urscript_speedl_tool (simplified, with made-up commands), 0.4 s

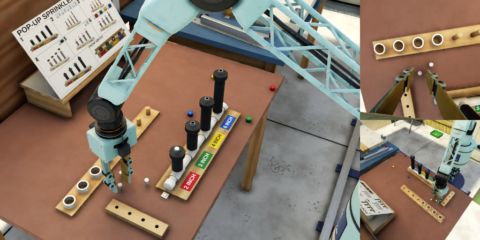R -193 1057 821, 0 100 0, 71 0 71, 41. Camera 1109, 0 69 72, 100 0 0

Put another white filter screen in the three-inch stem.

speedl(in_tool([0.000, 0.001, 0.002, 0.00, 0.00, 0.00]), a=5)
rq_move(238)
